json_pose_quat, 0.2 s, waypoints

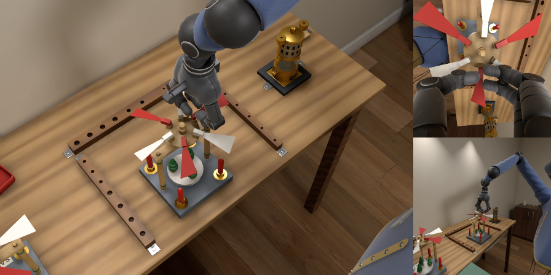R 622 31 1093, 10 -5 -99, 98 -18 11, 4, tips 0 -16 159, 15 10 160, -15 11 160. Base. Camera 192 506 1972, 35 -42 -84, -76 -64 0
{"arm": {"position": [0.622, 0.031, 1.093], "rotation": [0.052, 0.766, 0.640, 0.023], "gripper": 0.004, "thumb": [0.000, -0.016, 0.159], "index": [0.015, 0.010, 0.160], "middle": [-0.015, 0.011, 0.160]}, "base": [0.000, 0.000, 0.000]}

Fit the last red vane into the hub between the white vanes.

{"arm": {"position": [0.622, 0.031, 1.091], "gripper": 0.000, "thumb": [0.000, -0.012, 0.157], "index": [0.015, 0.007, 0.158], "middle": [-0.015, 0.008, 0.158]}}
